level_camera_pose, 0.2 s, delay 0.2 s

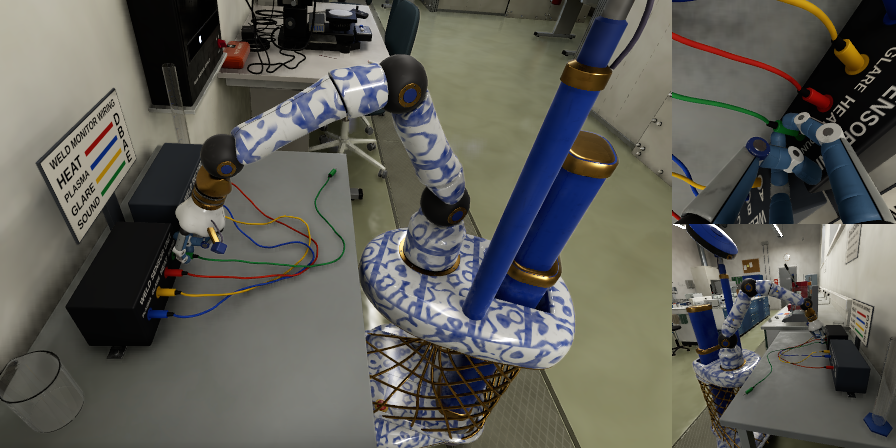R -265 587 569, -39 92 -2, -92 -39 -6, 19, tips 0 28 102, 13 -1 147, -11 -2 146. Base. Camera 650, 5 65 76, 100 -7 0
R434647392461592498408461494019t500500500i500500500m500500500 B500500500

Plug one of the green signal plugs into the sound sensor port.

R432647392461592498408461494004i489503497m510503497
